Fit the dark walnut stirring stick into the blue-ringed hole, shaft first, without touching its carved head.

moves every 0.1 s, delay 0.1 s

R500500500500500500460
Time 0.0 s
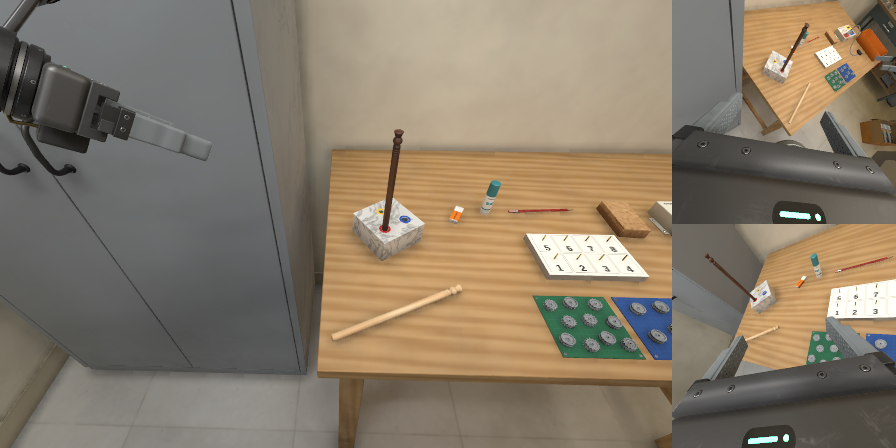C543 R614577320451550572587530538110e659543207 L456545335565562544567481428110e358531293

R493500504501499500500
R484501510502499499500
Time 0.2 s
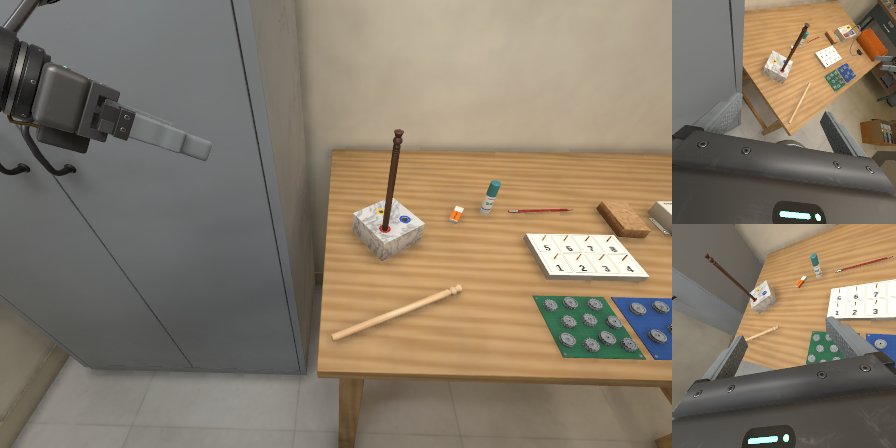C543 R614577320451550572587530538109e659544207 L456545335565562544567481428110e358531293

R471503519504498499500
R462503526506498498500
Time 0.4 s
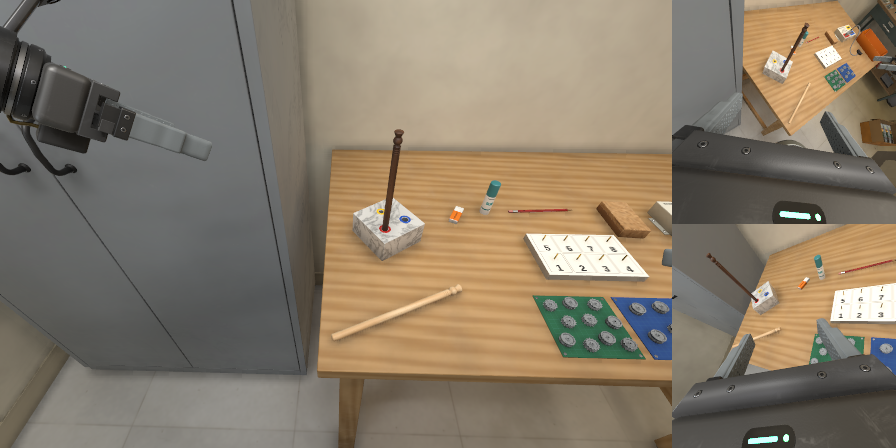C543 R610577322451549572587529540081e660549210 L456545335565562544567481428110e358531293

R454503531507497498500
R450502533507497497500
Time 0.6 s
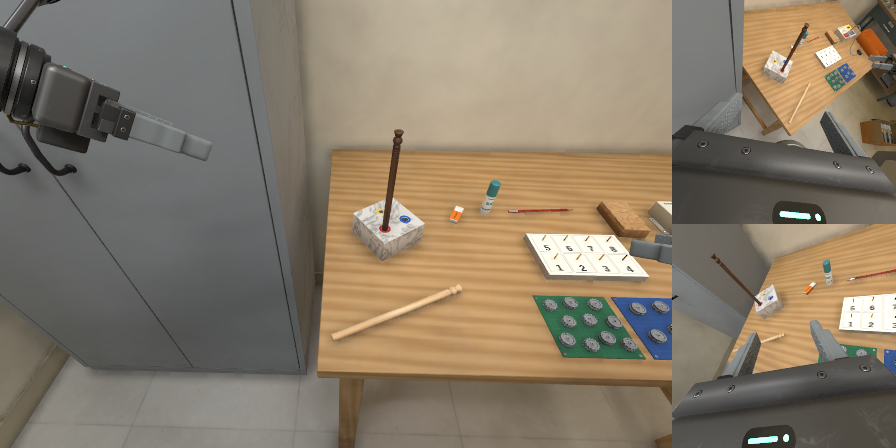C543 R601578328450546574587526542070e660563220 L456545335565563544567481428110e358531293

R448503532507496497500
R448503532508496497500
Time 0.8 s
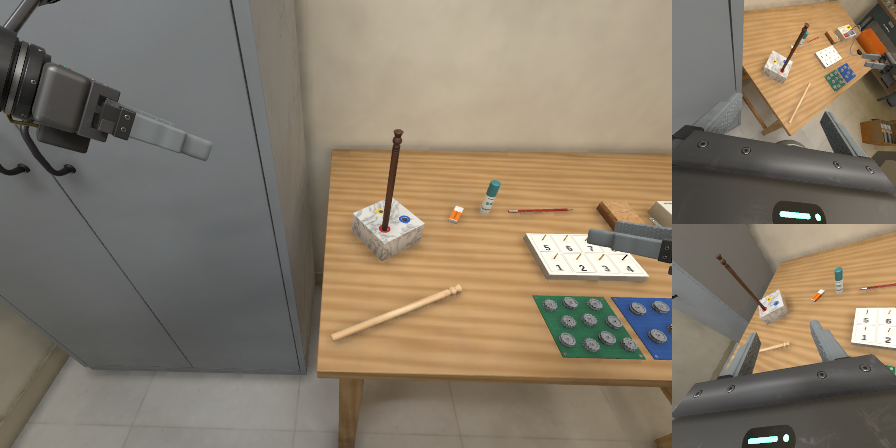C543 R589579336449542575586521547070e656577239 L456545335565563544567481428110e358531293

R450503532508497498500
R450503532508497498500
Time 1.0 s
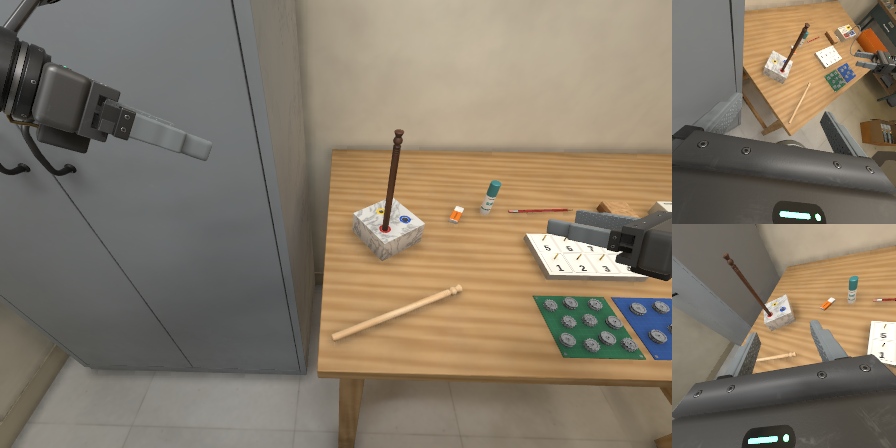C543 R581579340448540575585518549070e654580245 L456545335565563544567481428110e358531293

R450503532507497498500
R450503532507497498500
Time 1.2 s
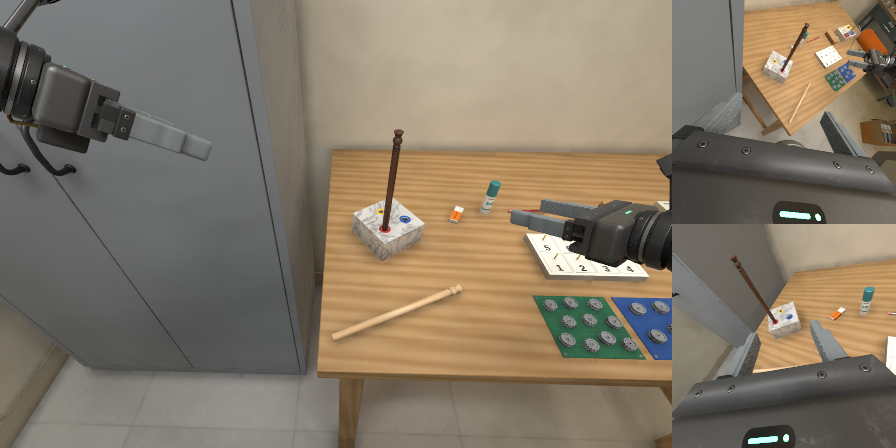C543 R571580347447537576584514552070e648586256 L456545335565563544567481428110e358531293

R450503532508497498500
R451504532508497498500
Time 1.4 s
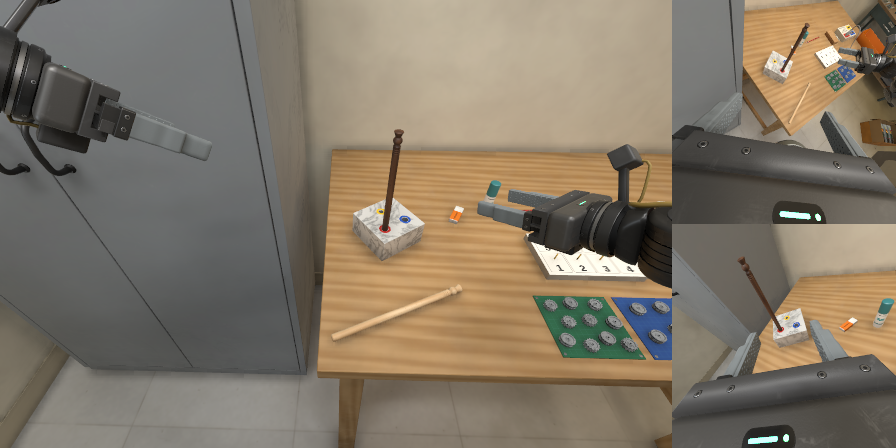C543 R561580353445534577583511554070e641590266 L456545335565563544567481428110e358531293

R452504531507497498500
R454504529507497498500
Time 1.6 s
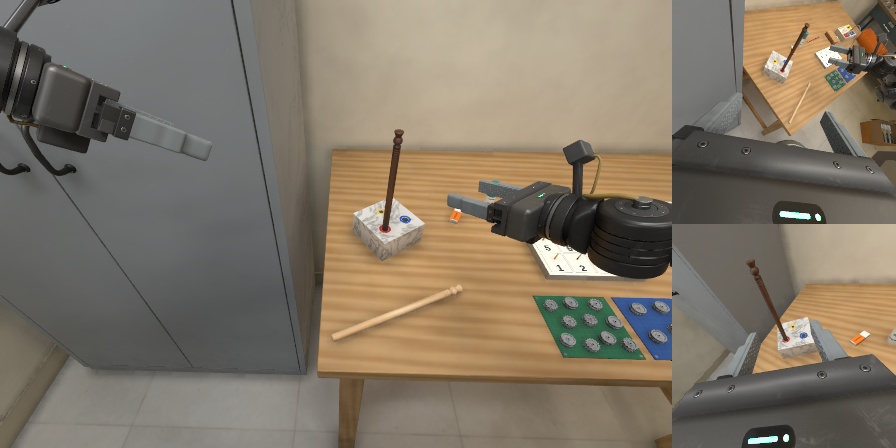C543 R551581359444530577582506557070e633594275 L456545335565563544567481428110e358531293

R463503523506497498500
R475502516504498499500
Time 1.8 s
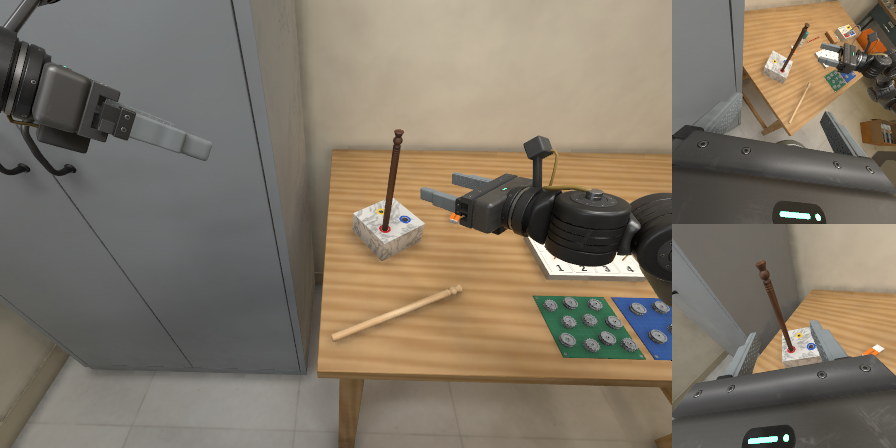C543 R541582365443528577581502559070e625598281 L456545335565563544567481428110e358531293

R487501510
R494501505501500500500
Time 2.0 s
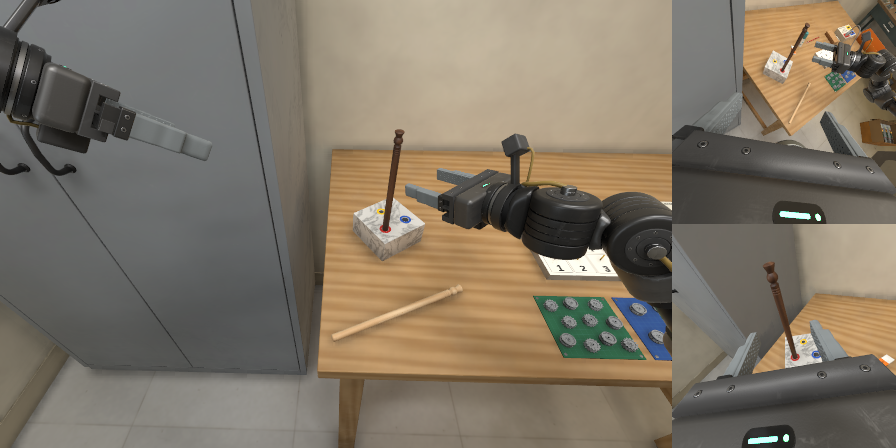C543 R537582368442527577580500560070e620600284 L456545335565562544567481428110e358531293

R498500502
hold
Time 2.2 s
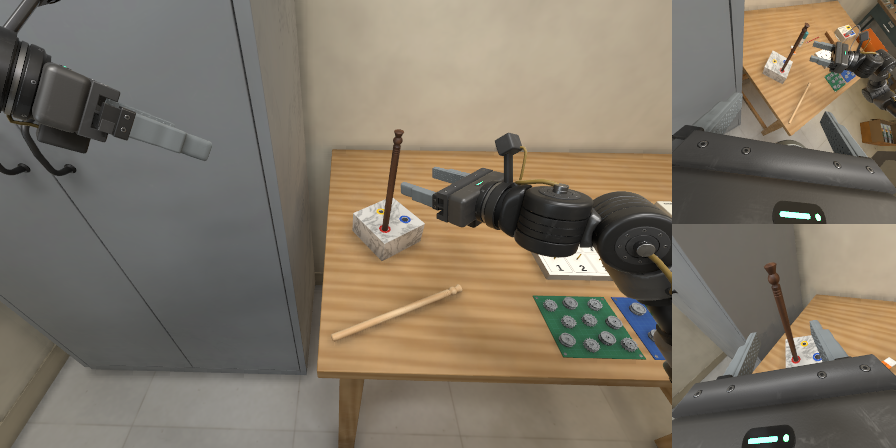C543 R536582369442526577580500560070e618600286 L456545335565562544567481428110e358531293

R500500500
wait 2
R495502507
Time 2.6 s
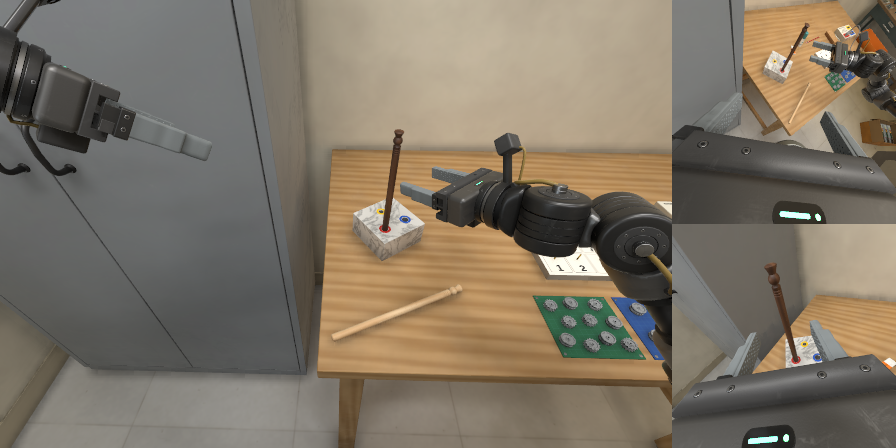C543 R536582369442526577580500560070e618601286 L456545335565562544567481428110e358531293

R488504516
R481506525
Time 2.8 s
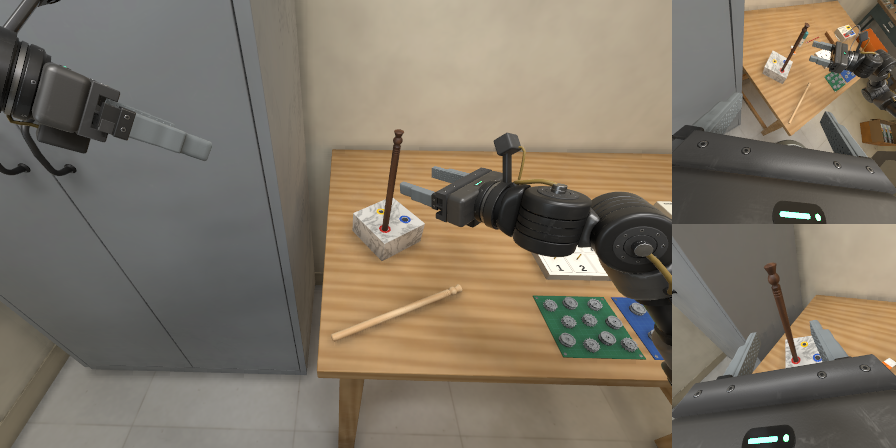C543 R534583371442526577580500560070e615601288 L456545335565562544567481428110e358531293

R477507531500501501472
R478507530
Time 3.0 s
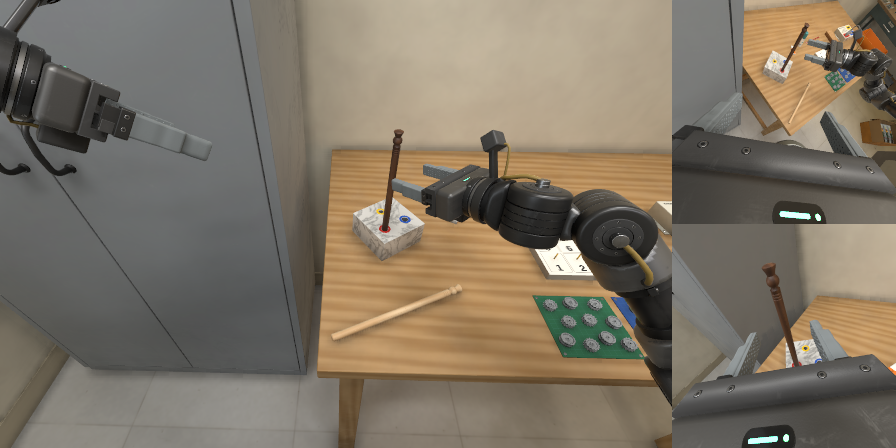C543 R530584376442526577580500560070e610602291 L456545335565563544567481428110e358531293

R482506525501500500500
R487504519
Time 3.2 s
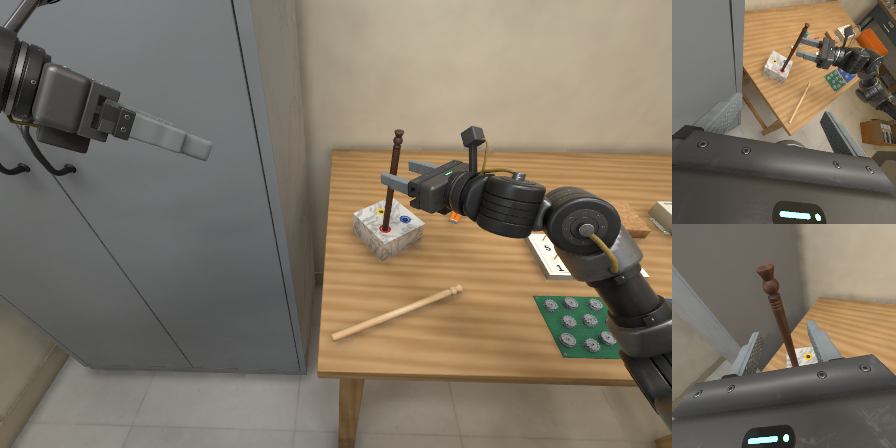C543 R527585380442526577580501560055e607602292 L456545335565563544567481428110e358531293

R490502514
R494501508
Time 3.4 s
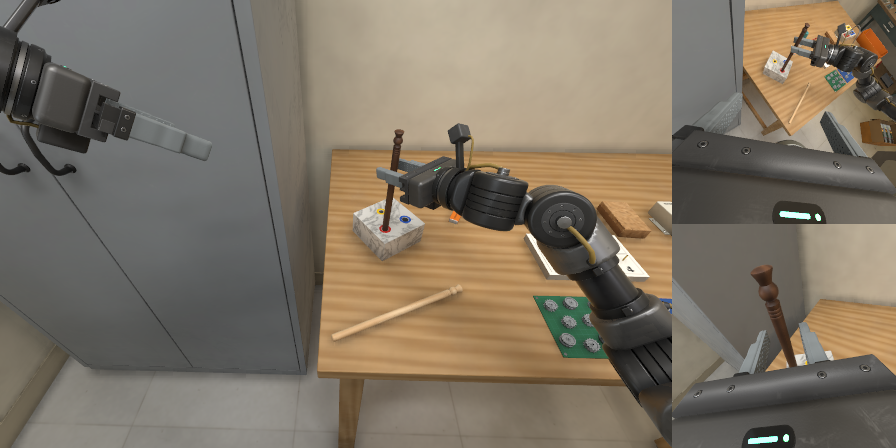C543 R523586385442525577580500560042e603602295 L456545335565562544567481428110e358531293

hold
hold
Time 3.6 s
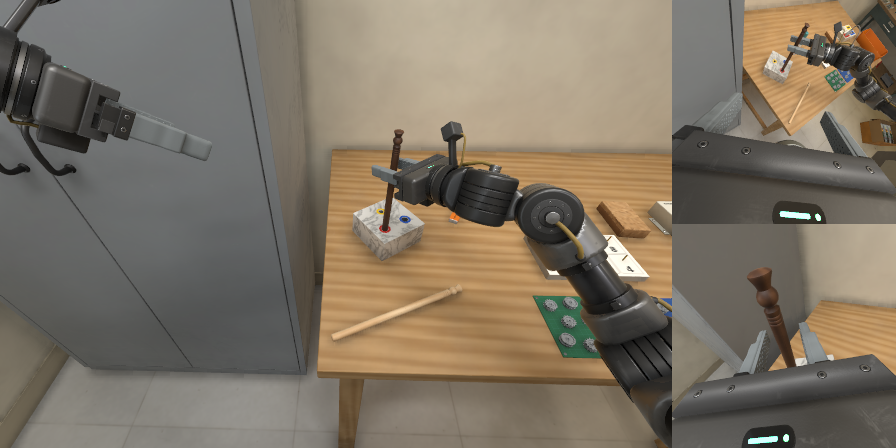C543 R522587387442525577580500560042e602602295 L456545335565562544567481428110e358531293

R500500500500500500460
R500500500500500500460
R500500500500500500460
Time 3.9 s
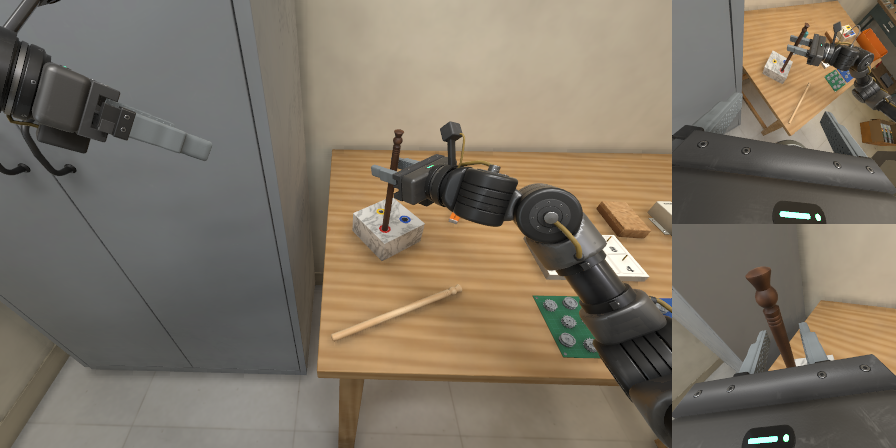C543 R522587387442525577580500560042e602602295 L456545335565562544567481428110e358531293

hold
hold
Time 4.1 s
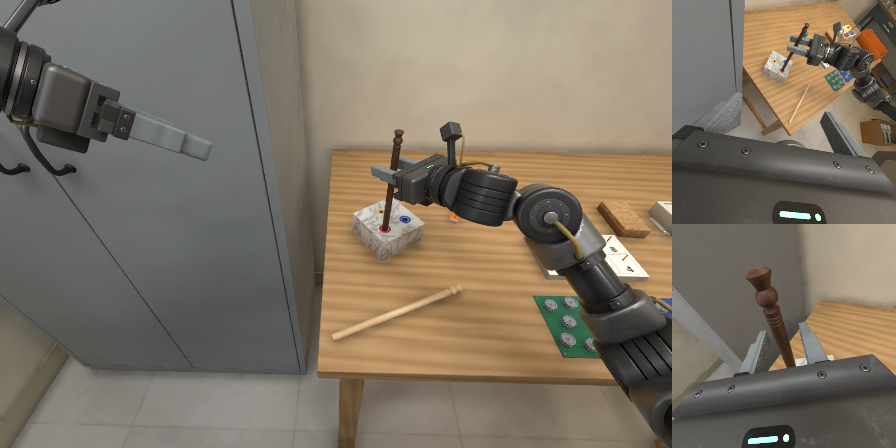C543 R522587387442525577580500560042e602602295 L456545335565562544567481428110e358531293

R500499500500500500465
hold
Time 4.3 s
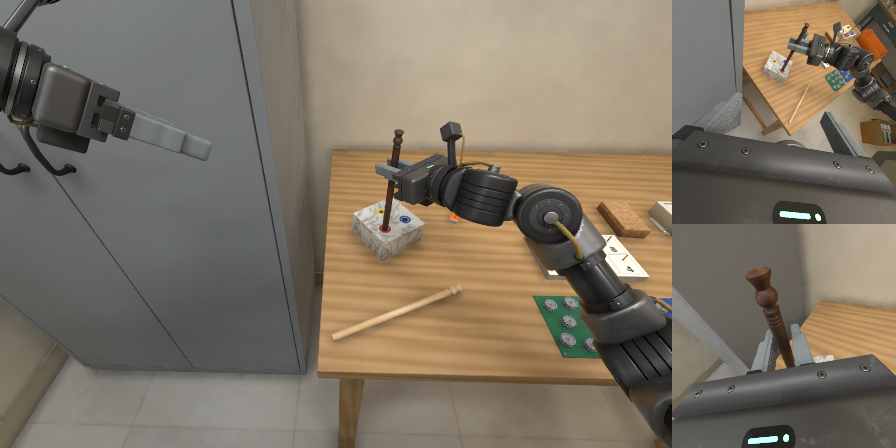C543 R522587387442525577580500560015e602602295 L456545335565562544567481428110e358531293

hold
hold
hold
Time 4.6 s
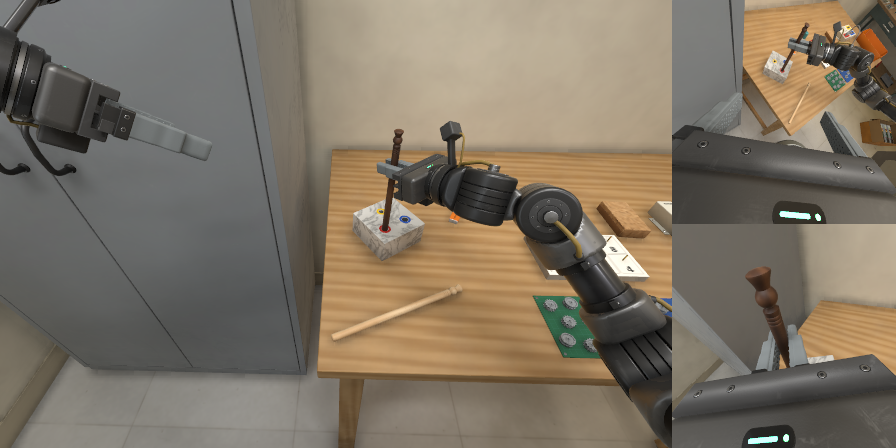C543 R522587387442526577580500560013e602601295 L456545335565562544567481428110e358531293

R500488499
R500475499
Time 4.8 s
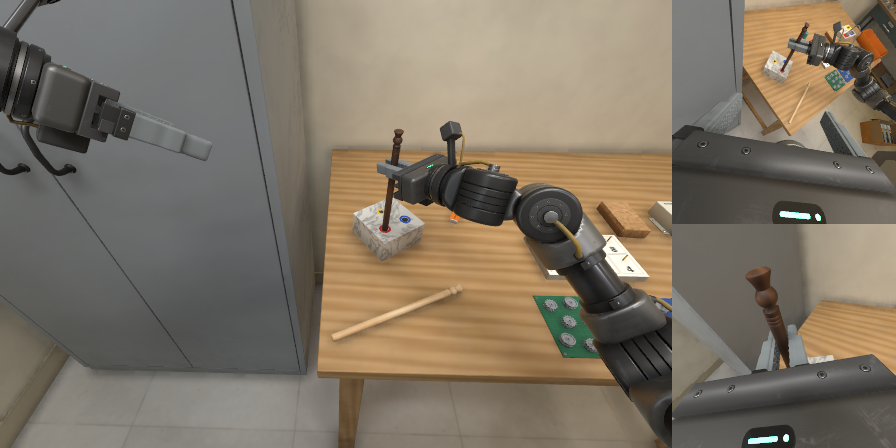C543 R522586387442526577580500560013e602601295 L456545335565562544567481428110e358531293

R500462500
R502458501
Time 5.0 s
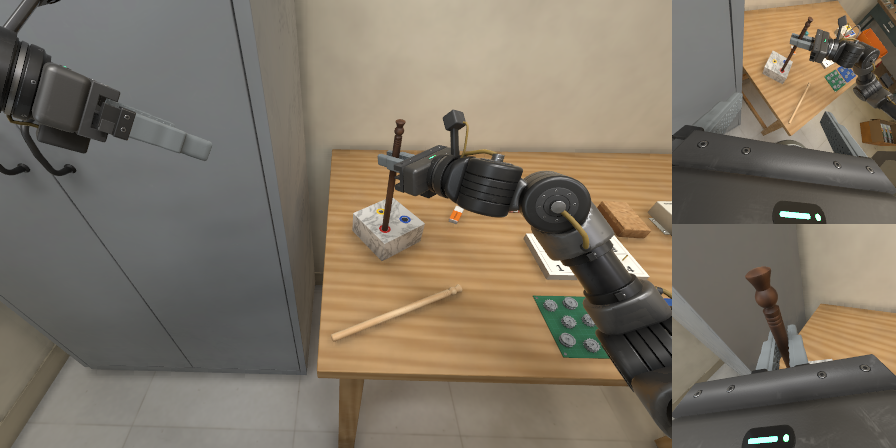C543 R522578387442525577580500560013e602596299 L456545335565562544567481428110e358531293

R511461506
R521472513
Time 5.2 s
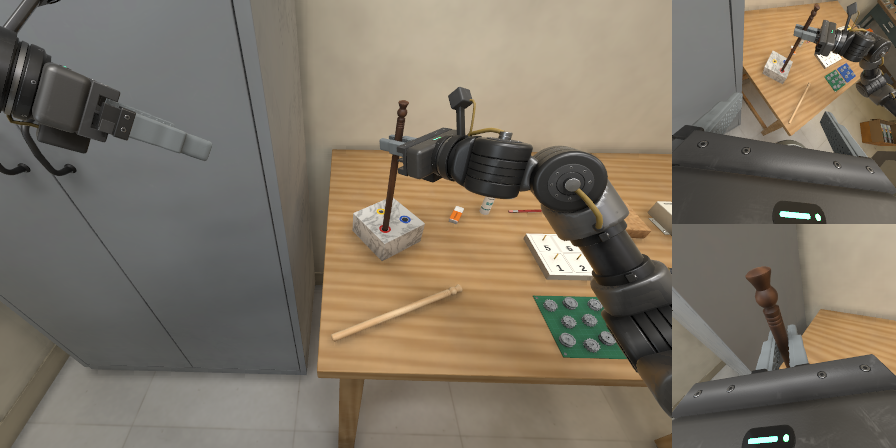C543 R524570388442525577580500560013e603590302 L456545335565562544567481428110e358531293

R528488518
R530502519
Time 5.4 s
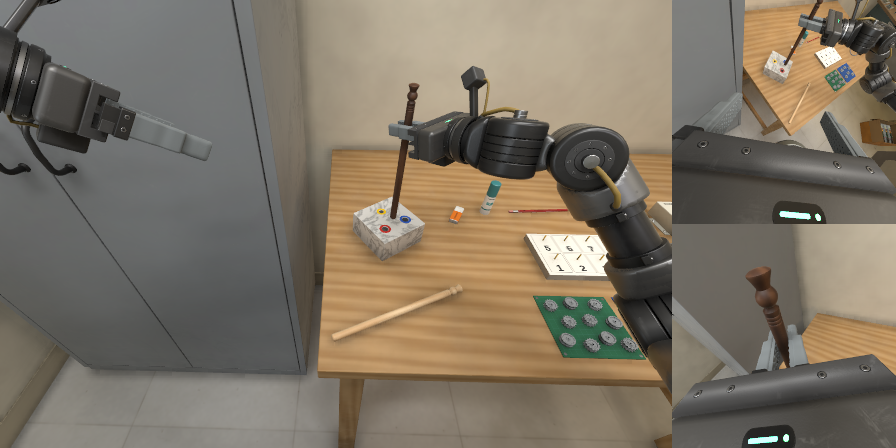C543 R527567390442526577580500560013e604587302 L456545335565562544567481428110e358531293

R522511513
R511514506
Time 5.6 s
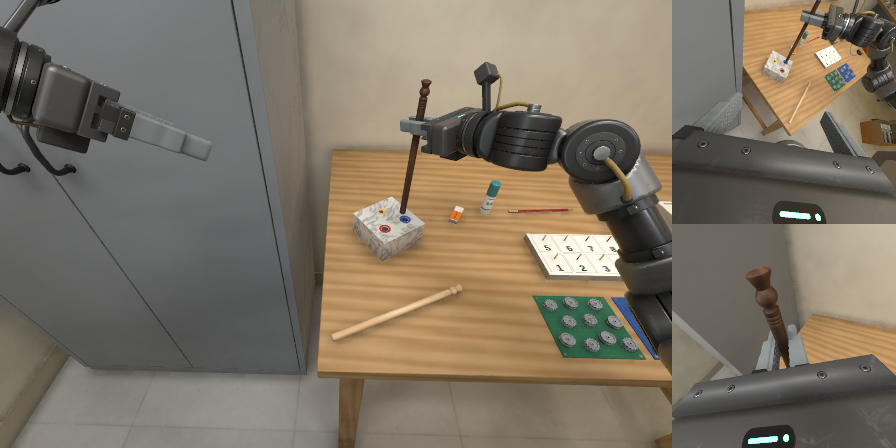C543 R533568394442526577580500560013e606586302 L456545335565562544567481428110e358531293

R503512501
R501507500500501500500
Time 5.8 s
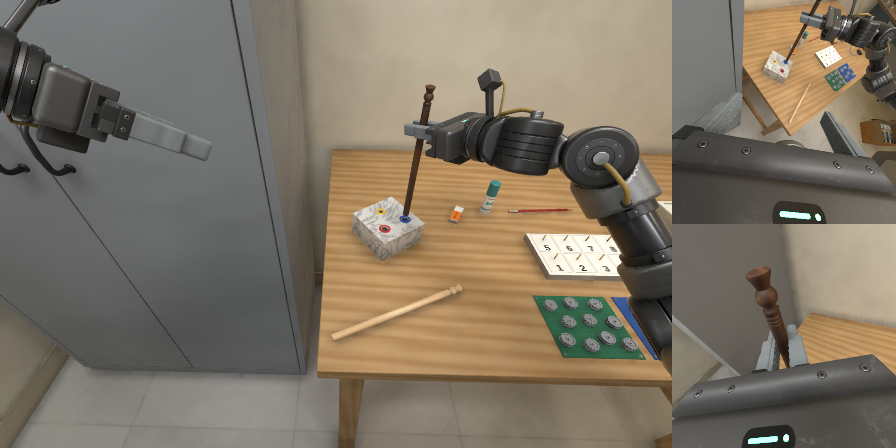C543 R534571395442526577580500560013e607587300 L456545335565563544567481428110e358531293

hold
hold
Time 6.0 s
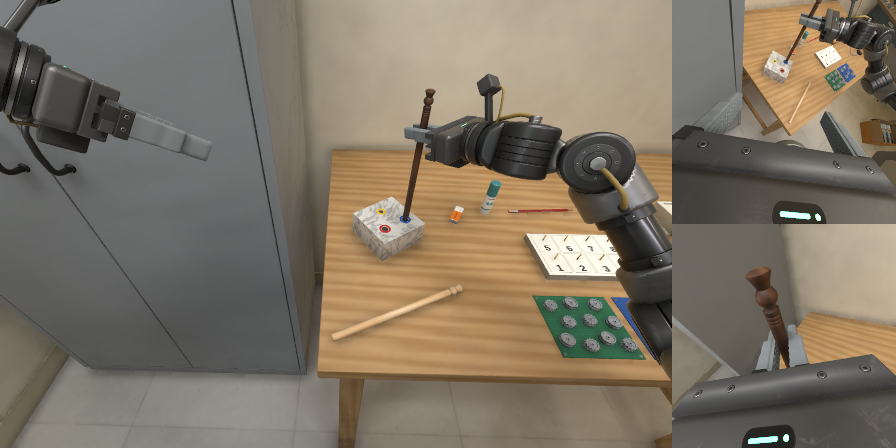C543 R535572395442526578580500560013e608588300 L456545335565562544567481428110e358531293

R500500500
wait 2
R500504500
R500508501
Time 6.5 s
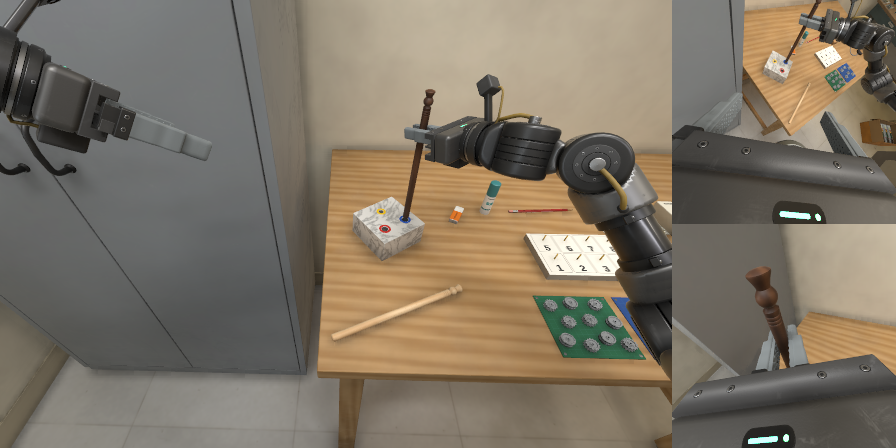C543 R535572395442526578580500560013e608588300 L456545335565562544567481428110e358531293

R501511501
R501512500e497511496
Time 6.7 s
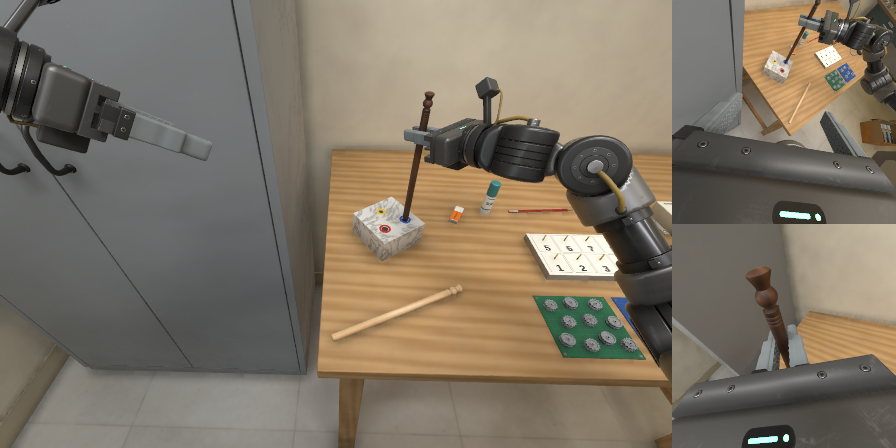C543 R535574395442526578580500560013e607589300 L456545335565562544567481428110e358531293

R500516499
R500519500
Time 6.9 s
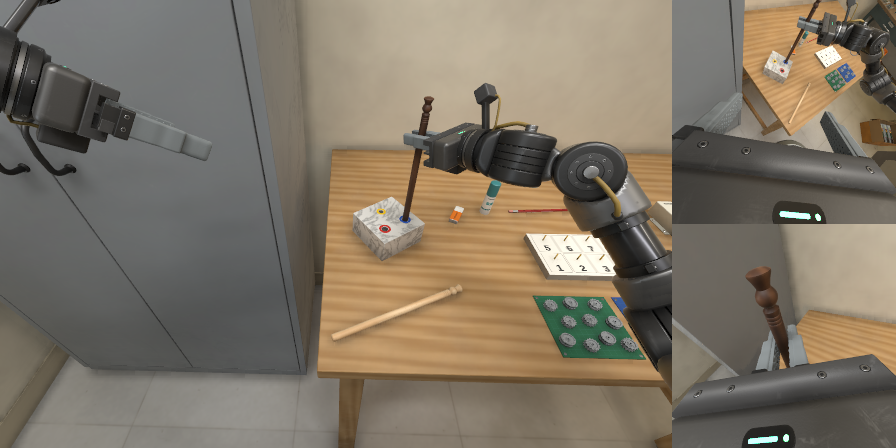C543 R535576395442525578580500560013e607591299 L456545335565562544567481428110e358531293

R500521500
R500520500
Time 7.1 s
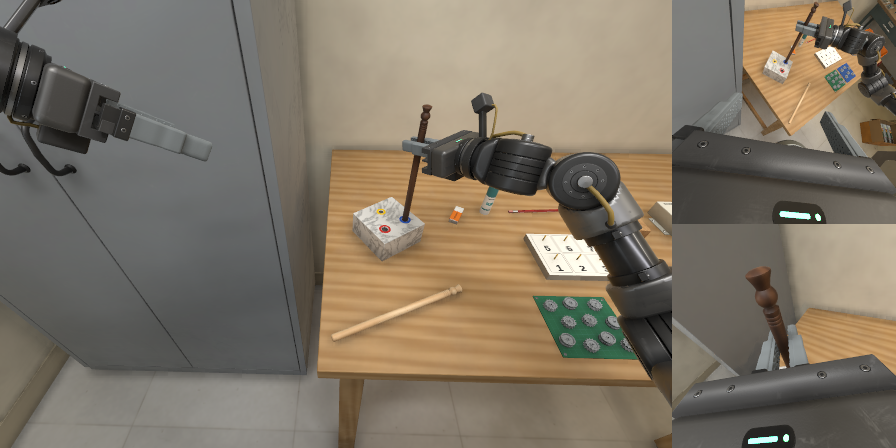C543 R535580395442526578580500560013e607594298 L456545335565562544567481428110e358531293

R500517500
R500512500
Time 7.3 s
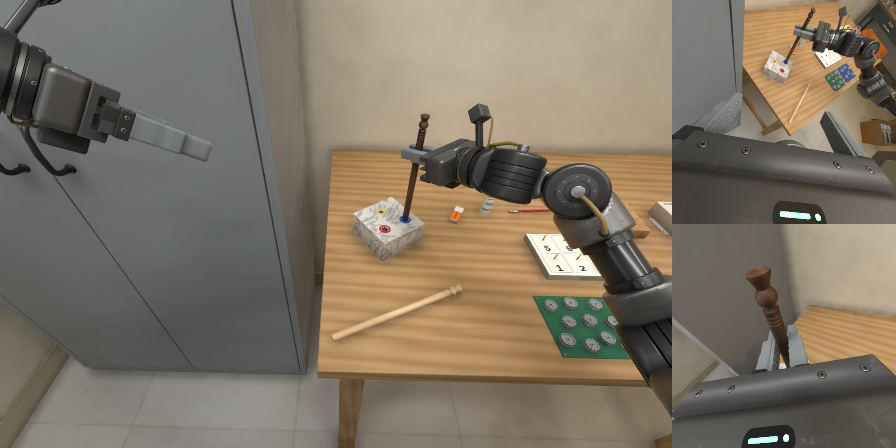C543 R535584395442526578580500560013e606596296 L456546335565562544567481428110e358531293

hold
R500502500
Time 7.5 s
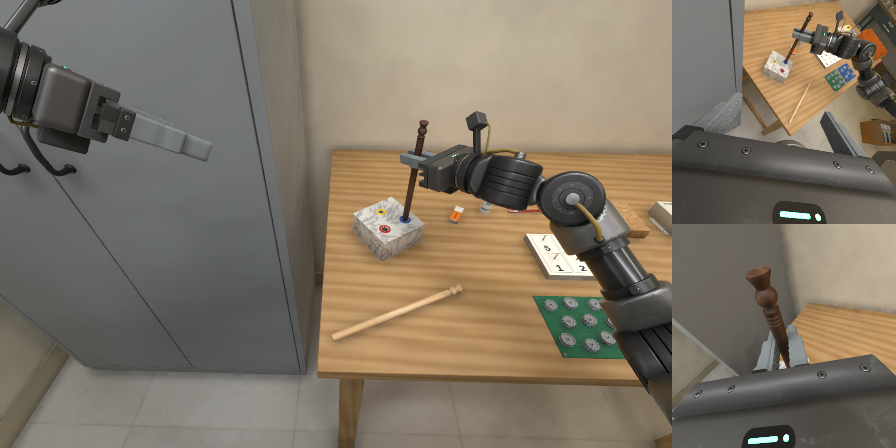C543 R535587395442526578580500560013e606598295 L456546335565562544567481428110e358531293

hold
hold
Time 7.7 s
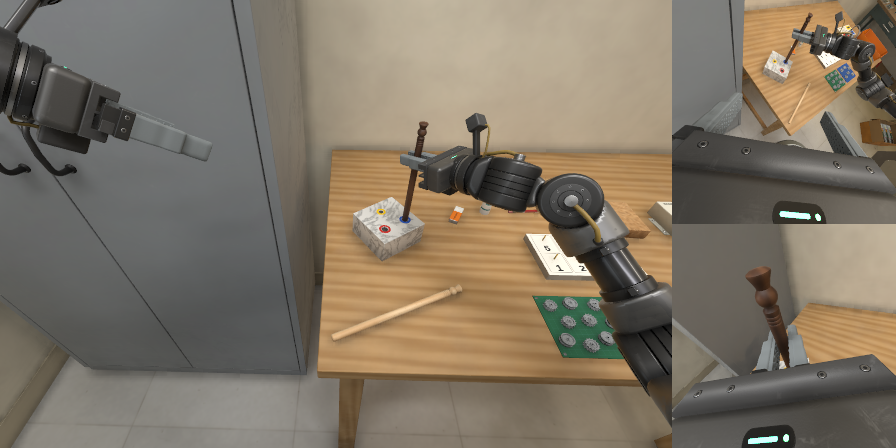C543 R535587395442525578580500560013e606598295 L456545335565562544567481428110e358531293

R500502500500500500537
hold
hold
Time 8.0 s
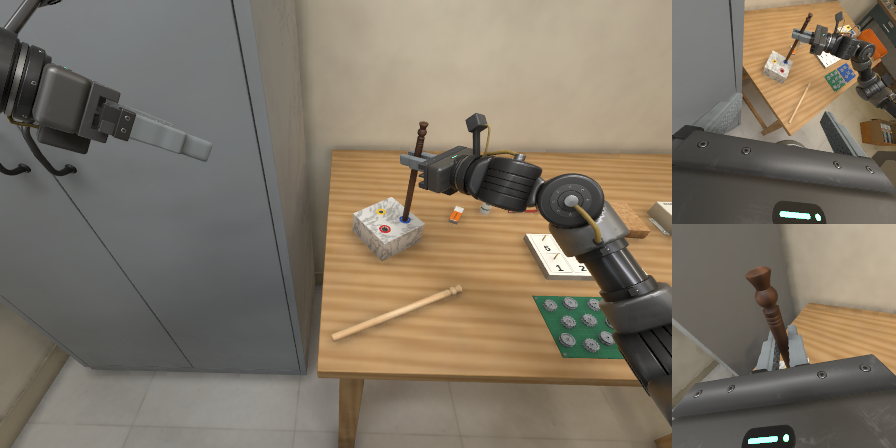C543 R535587395442525578580500560017e606598295 L456545335565562544567481428110e358531293

hold
hold
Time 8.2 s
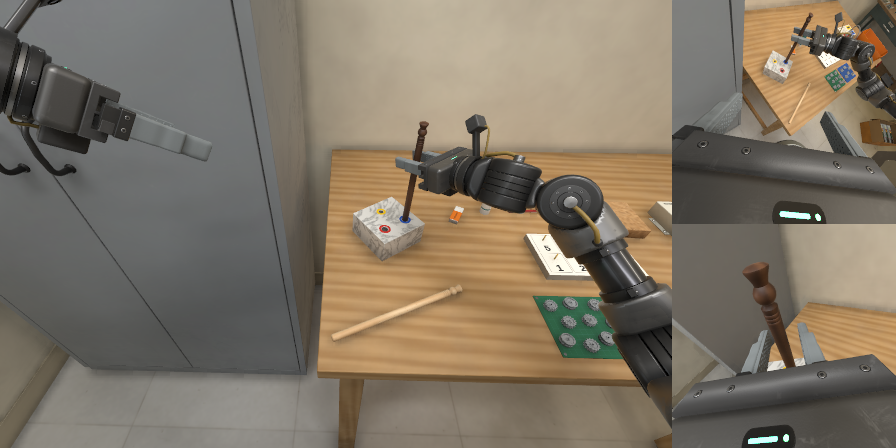C543 R535587395442525578580500560050e606598295 L456546335565563544567481428110e358531293

hold
R504499494500500500540
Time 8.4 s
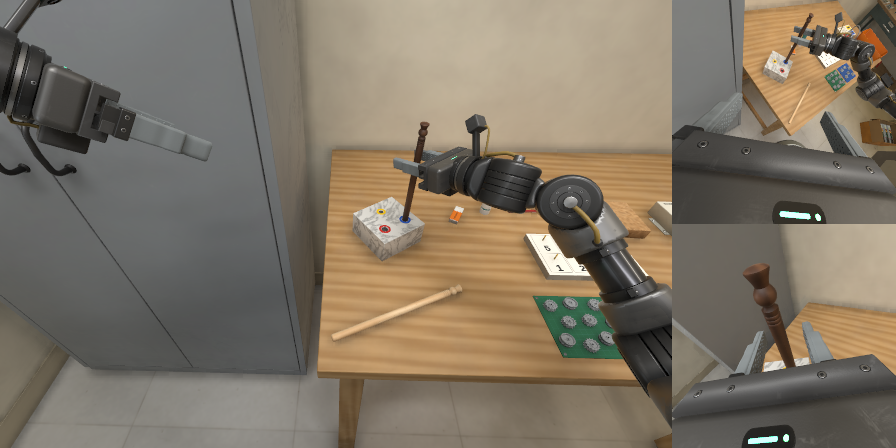C543 R535587395442525578580500560050e606598295 L456545335565562544567481428110e358531293

R511497485500500500540
R520494474500500500540
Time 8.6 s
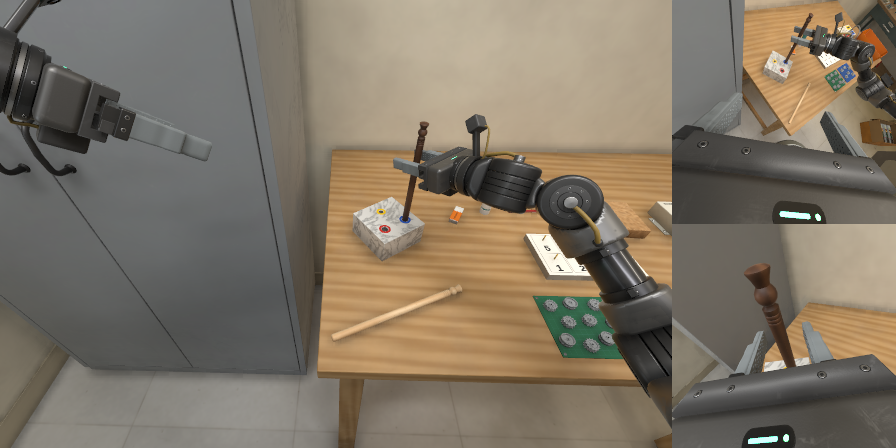C543 R535587394442525578580500560050e607599295 L456546335565562544567481428110e358531293

R527491464500500501540
R531490458500499500532
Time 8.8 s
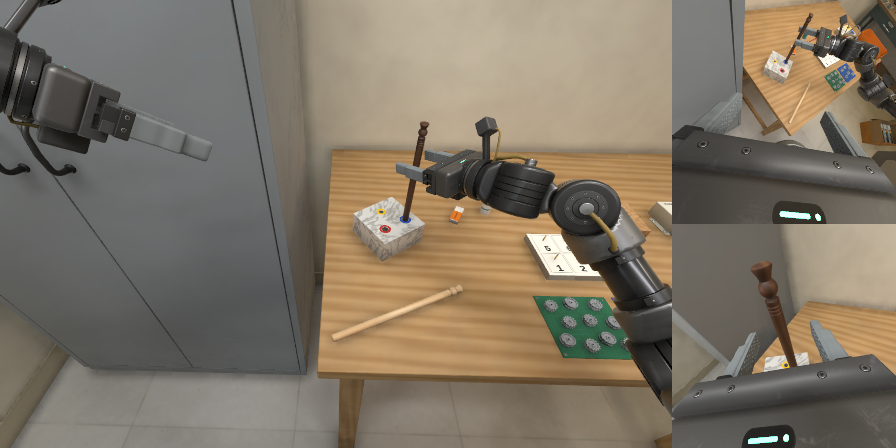C543 R539586390442525578580500560078e611599291 L456546335565562544567481428110e358531293

R531490457500499500500
R527492463
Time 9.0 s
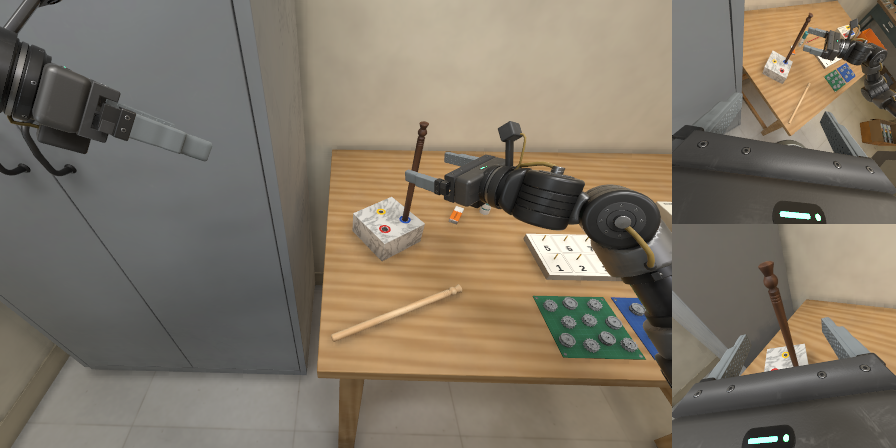C543 R545584382442525578580500560107e618600286 L456545335565562544567481428110e358531293

R520494472
R512496483
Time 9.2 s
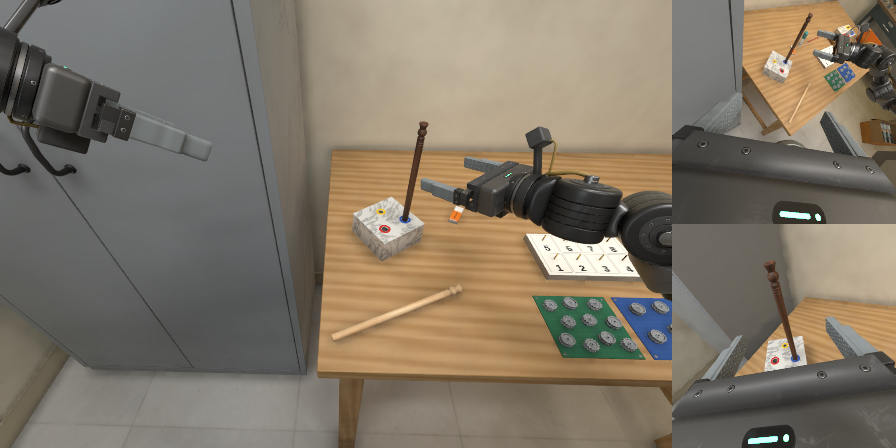C543 R551582374442525578580500560110e625599281 L456545335565562544567481428110e358531293

R505497493
hold
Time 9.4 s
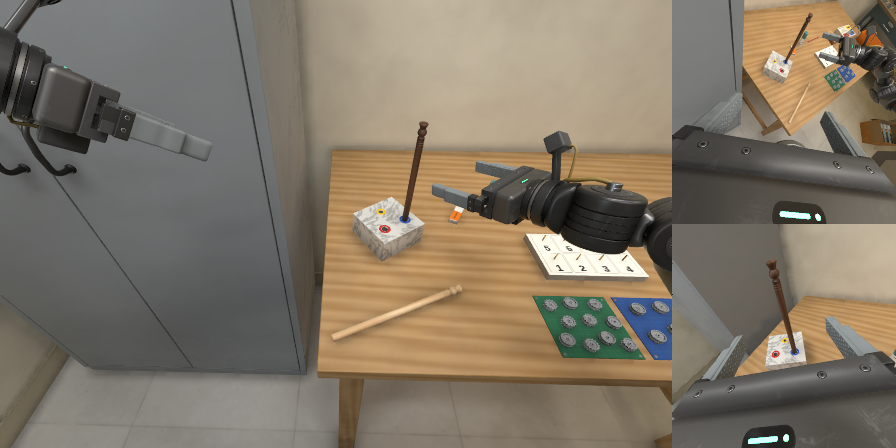C543 R553582370442525578580500560110e628598277 L456545335565562544567481428110e358531293

hold
hold
